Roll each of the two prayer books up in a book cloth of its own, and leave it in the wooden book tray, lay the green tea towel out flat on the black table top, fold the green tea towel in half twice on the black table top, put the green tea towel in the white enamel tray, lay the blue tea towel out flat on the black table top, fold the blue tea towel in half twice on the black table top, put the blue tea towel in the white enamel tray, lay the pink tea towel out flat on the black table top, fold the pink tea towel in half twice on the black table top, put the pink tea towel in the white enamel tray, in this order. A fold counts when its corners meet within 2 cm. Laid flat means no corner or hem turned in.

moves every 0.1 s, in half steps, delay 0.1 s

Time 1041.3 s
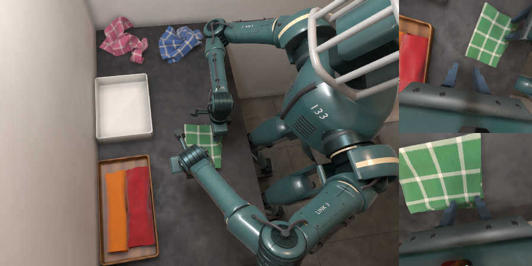C565 R529761369500600500488500599042e530712444 L506738328497597524598499518034e547653259

R502510500
R500508500
R500504500
hold
hold
hold
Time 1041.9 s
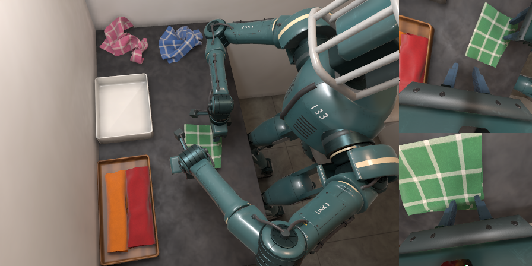C565 R530762369500600499489501599042e530713444 L506738328497597524598499518034e547653259

R500504500
R500506500
R500508500
R500508500
R500508500
R500508500
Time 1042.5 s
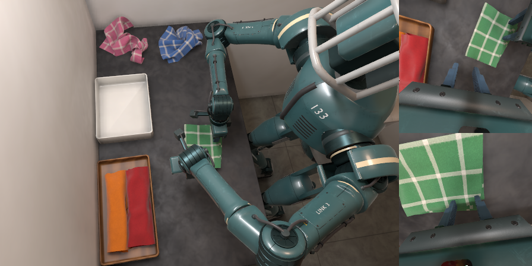C565 R530763369500600500488500599042e531714444 L506738328496597524598499518034e547653259

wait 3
R500508500500500498494
R500506500
hold
hold
R500508500500500500494
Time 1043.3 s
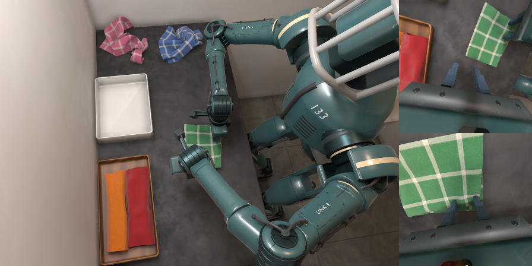C565 R530763369500600500489500599037e530714444 L506738328497597524598499518034e547653259

hold
R502506500
hold
R500508500500500500494
hold
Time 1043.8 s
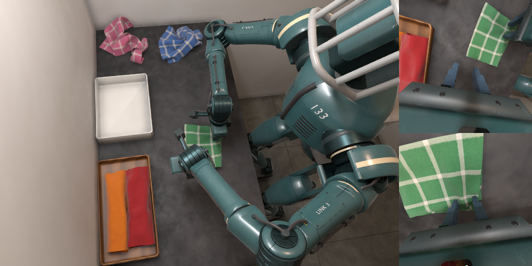C565 R529763369500600500489500599027e530714444 L506738328496597524598499518034e547653259

hold
hold
R502506502
hold
hold
hold
R500506500500500498495
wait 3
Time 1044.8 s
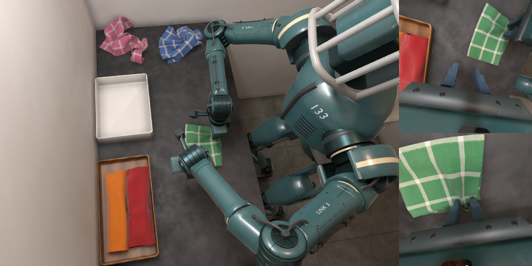C565 R529763369500600500489500599023e530714444 L506738328496597524598499518034e547653259

R502508500500500500494
R502506500
R502506500500500500494
hold
R502506500500500500495
